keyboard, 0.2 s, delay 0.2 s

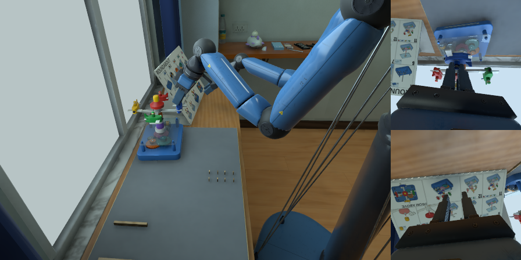R 39 534 1173, -75 66 2, -3 0 -100, 30. L -84 419 842, -47 87 17, -34 0 -94, 11. Base. Camera 1502, -2 55 83, 100 4 0

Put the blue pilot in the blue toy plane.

L> r1 z15
